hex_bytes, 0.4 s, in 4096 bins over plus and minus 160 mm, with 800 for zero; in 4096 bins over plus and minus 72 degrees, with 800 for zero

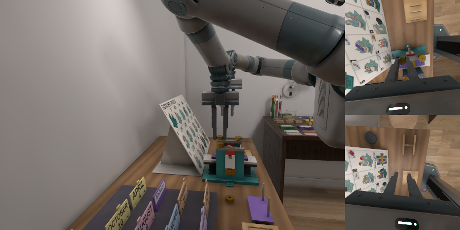R 260 186 1047, 0 100 -1, 95 0 -31, 32. L 169 225 790, 0 100 0, 98 0 -22, 25. Camera 363, -1 17 98, 100 3 0

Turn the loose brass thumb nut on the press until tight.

801801800800800800BF08057F88027FF806D4DFFF
